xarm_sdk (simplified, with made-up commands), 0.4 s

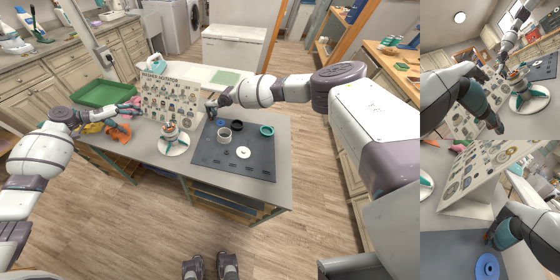R 861 -97 30, 0 0 -100, 82 57 0, 0, tips 21 46 153, 24 70 155, 9 54 82. L 717 345 175, 22 -55 -80, -31 74 -60, 119, tips 21 14 152, 30 -130 154, 6 -130 154. Base. Head -6 52. Camera 148 -8 702, 61 -7 -79, -11 -99 0
right.set_servo_cartesian([861.1, -97.5, 29.5, -180.0, 0.2, 125.1])
right.set_gripper_position(0)
right.move_thumb(21.1, 46.0, 153.4)
right.move_index(24.3, 69.7, 155.4)
right.move_middle(8.7, 54.2, 82.2)
left.set_servo_cartesian([717.0, 345.0, 174.6, -143.4, -0.3, -157.4])
left.set_gripper_position(850)
left.move_thumb(21.4, 13.6, 151.9)
left.move_index(29.9, -129.7, 153.6)
left.move_middle(5.8, -130.2, 154.5)
base.move(0.0, 0.0, 0.0)
head.move(-6.3, 52.3)

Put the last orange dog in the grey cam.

right.set_servo_cartesian([843.2, -93.4, 50.4, -180.0, 0.2, 124.8])
right.move_thumb(22.8, 56.3, 150.1)
right.move_index(26.5, 59.0, 152.5)
right.move_middle(8.7, 55.1, 78.7)
left.set_servo_cartesian([716.9, 345.0, 174.7, -143.4, -0.3, -157.4])
left.move_thumb(21.4, 13.5, 151.9)
left.move_index(29.9, -129.6, 153.6)
left.move_middle(5.8, -130.1, 154.5)
base.move(0.2, 0.1, 0.0)
